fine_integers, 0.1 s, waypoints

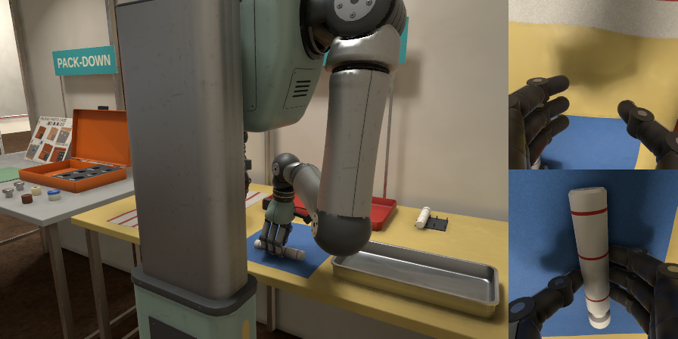R 267 36 821, 1 11 -99, -100 0 -1, 22, tips 0 -18 143, 23 22 146, 0 22 146, -23 22 146. L 379 252 900, 0 0 -100, 100 -1 0, 48, tips 0 34 145, 23 -32 146, 0 -32 146, -23 -32 146. Base. Camera -556 -424 1281, 81 53 -24, 54 -84 -2
26658,3640,82140,-21605,21568,1145,2198,0,-1778,14348,2303,2153,14598,0,2189,14614,-2303,2215,14619,37948,25162,89969,-22290,-22081,14,4790,0,3382,14454,2303,-3179,14641,0,-3178,14641,-2303,-3178,14641,0,0,0

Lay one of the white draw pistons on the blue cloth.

26688,3517,82020,-21600,21609,1116,1981,0,-1836,14356,2303,2230,14613,0,2175,14727,-2303,2100,14635,37906,25111,89993,-22288,-22076,5,4803,0,3368,14460,2303,-3184,14686,0,-3184,14686,-2303,-3184,14686,23,78,7
